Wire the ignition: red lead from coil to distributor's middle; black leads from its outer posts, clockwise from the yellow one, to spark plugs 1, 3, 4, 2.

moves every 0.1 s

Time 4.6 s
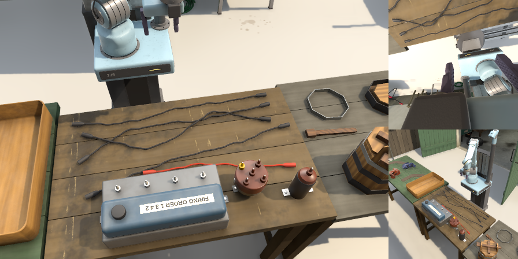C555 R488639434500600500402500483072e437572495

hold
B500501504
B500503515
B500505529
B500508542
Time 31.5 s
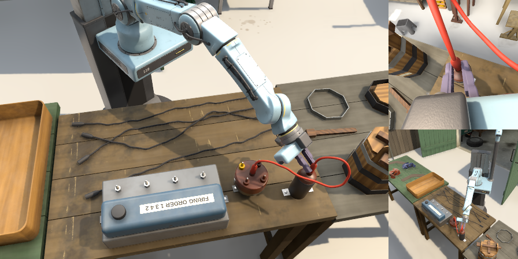C555 R587694353558550436426501433014e506640442

R500502500
R500500500
R499499500500500500500
hold
hold
R499499500500500500514
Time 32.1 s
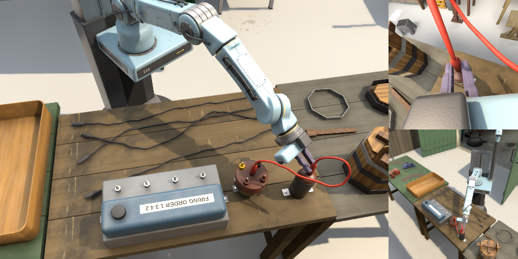C555 R587694353558550436426501433014e506640442

R499500500
hold
R499500501
R496497504
R492494509502501500500
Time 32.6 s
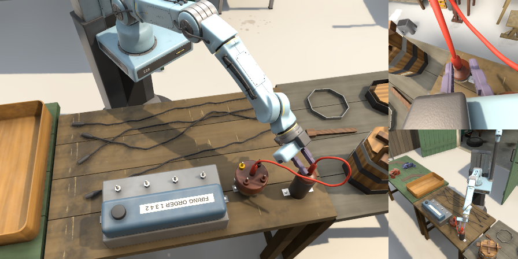C555 R586694354558550436426501433028e505638442

R484491518505503499500
R479491526509506497500
R480494527512508497500
R484500525514509497500
R489504523515510496500
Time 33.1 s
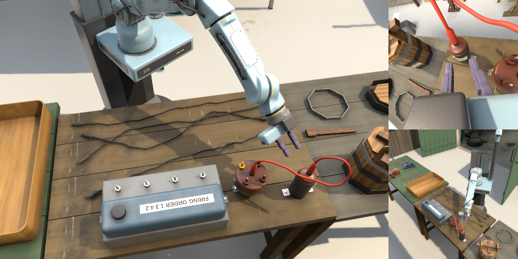C555 R576691367553560440418518446028e502621450

R492505522516510496500
R495506521515510497500
R495506521515510497500
R496506521515509496500
R496507520515510496500
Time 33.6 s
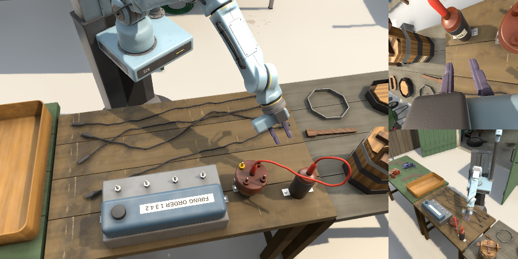C555 R573694379547572449412537470028e502615456

R497507521515510497500
R498506521515509497500
R497507521515510496500
R498508521515510496500
R499507521515509497500
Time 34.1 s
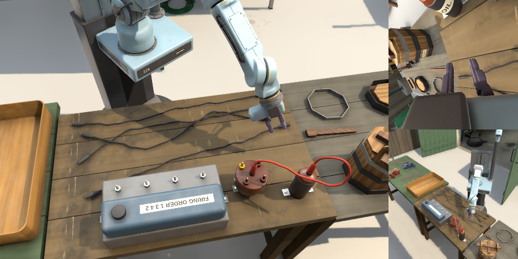C555 R572698391544582463412547499028e503612459

R498507521515509497500
R498507521514510496500
R499508521515510496500
R499508521515509496500
R498507521515509496500
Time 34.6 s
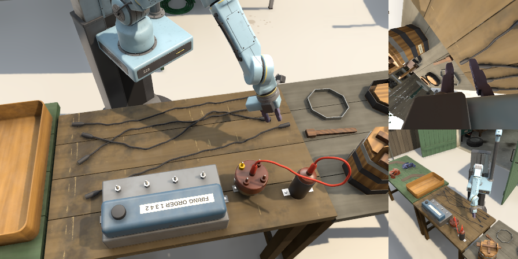C555 R571702402545587478418549529028e502610460

R498507521515510497500
R499507521515510497500
R500507521515509496500
R499507521515509496500
R499508520515510496500
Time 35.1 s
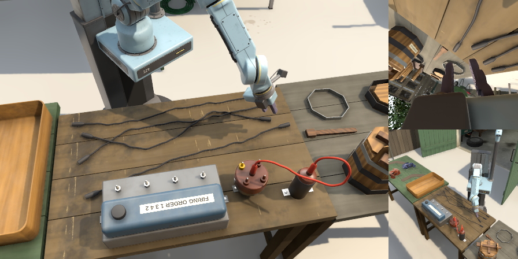C555 R570706414548588495429542557028e499609458

R500508521515510496500
R499508520515509496500
R499508520515509496500
R499509520515510497500
R500509519514510497500
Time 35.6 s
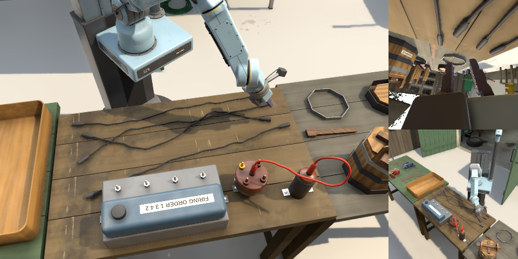C555 R570710425554584509445527579028e496610454

R500510519514510496500
R499511518515510496500
R499511517515509496500
R500512516514509496500
R500514513513508496500
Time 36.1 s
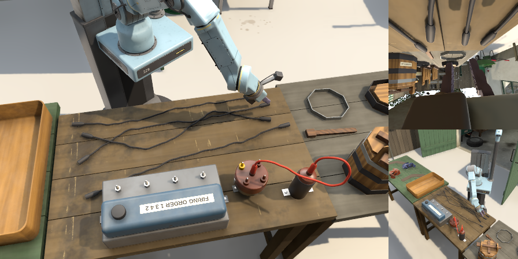C555 R570717434563575520462507592028e491614447

R500515509511506497500e496515485
R500514506507504498500
R500511504503502499500
R499506502
hold
